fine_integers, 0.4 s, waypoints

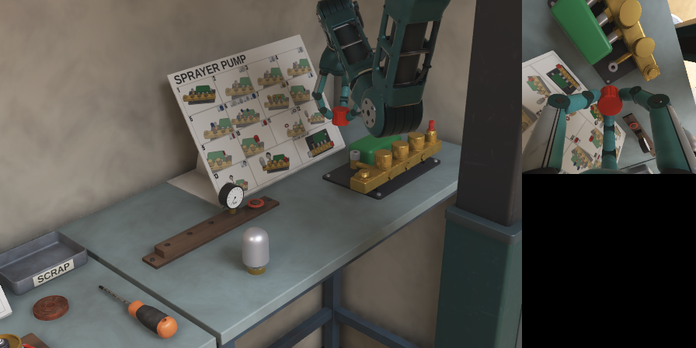R 402 -180 161, 0 1 -100, -50 86 1, 32, tips 0 -23 152, 22 13 152, -22 13 152. Base. Camera -556 896 707, 68 -59 -44, -67 -74 -3
40249,-18023,16085,8211,-30308,-117,3230,0,-2313,15194,2176,1256,15180,-2173,1255,15197,0,0,0

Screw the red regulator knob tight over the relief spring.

34928,-32224,16017,6509,-30687,41,1768,0,-1089,14653,435,290,14336,-410,326,14377,-14,1,0
